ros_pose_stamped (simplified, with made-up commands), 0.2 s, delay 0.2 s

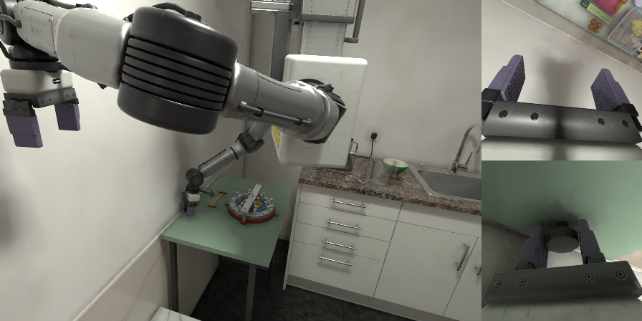R 432 -334 847, 15 9 -98, -49 87 0, 43. L 525 358 1427, 0 0 -100, 0 100 0, 94. Base. Camera 183 814 1572, 1 -93 -36, -100 -3 6
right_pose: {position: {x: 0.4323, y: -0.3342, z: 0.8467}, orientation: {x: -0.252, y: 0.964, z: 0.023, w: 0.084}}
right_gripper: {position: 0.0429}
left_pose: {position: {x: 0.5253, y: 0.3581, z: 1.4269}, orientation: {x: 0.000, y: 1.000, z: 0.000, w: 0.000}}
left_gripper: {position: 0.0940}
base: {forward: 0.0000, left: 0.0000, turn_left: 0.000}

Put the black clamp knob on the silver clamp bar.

right_pose: {position: {x: 0.4309, y: -0.3347, z: 0.8547}, orientation: {x: -0.252, y: 0.964, z: 0.023, w: 0.084}}
right_gripper: {position: 0.0318}
left_pose: {position: {x: 0.5255, y: 0.3580, z: 1.4268}, orientation: {x: 0.000, y: 1.000, z: 0.000, w: 0.000}}
